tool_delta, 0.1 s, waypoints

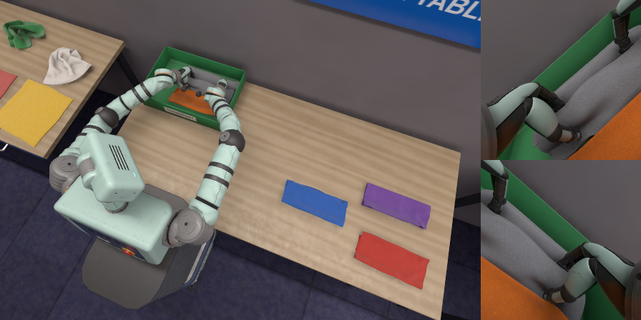R -92 1092 756, -5 97 24, 38 -21 90, 32, tips 10 5 104, 17 50 106, 4 49 107. L -240 1093 817, 21 97 13, -38 21 -90, 31, tips 14 -4 104, 17 -47 106, 4 -49 106. Base. Camera 1122, 0 94 34, 100 0 0

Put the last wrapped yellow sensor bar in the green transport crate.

R500500502500500501485t505531495i499482493m500489495 L500499500500500500486t500469495i499516493m499509496 B500501500
